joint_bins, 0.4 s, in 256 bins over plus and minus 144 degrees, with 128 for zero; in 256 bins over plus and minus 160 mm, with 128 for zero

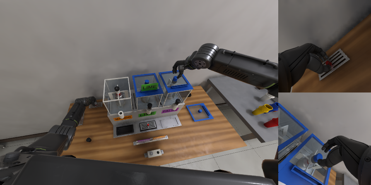R joints 94 53 -93 107 64 -61 47, 570 -179 400, 3 -1 -100, 96 26 3, 30, tips 13 18 105, 20 61 105, 6 61 105, -9 34 55, -19 34 49. L joints 22 29 -8 46 32 -33 -1, 550 447 24, 0 0 -100, -97 -25 0, 19, tips 13 -23 104, 19 -55 105, 5 -55 105, -8 -34 56, -18 -33 50. Torso joints 833. Base. Head 5 52. Camera 129 6 770, 61 5 -79, 8 -100 0

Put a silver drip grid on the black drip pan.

128 128 128 128 128 128 128 98 128 128 128 128 128 128 128 128 128 128 128 128 128 128 128 129 128 128 126 129 129 127 23 128 126 128 128 133 128 128 132 128 128 128 128 128 128 128 128 128 128 128 128 128
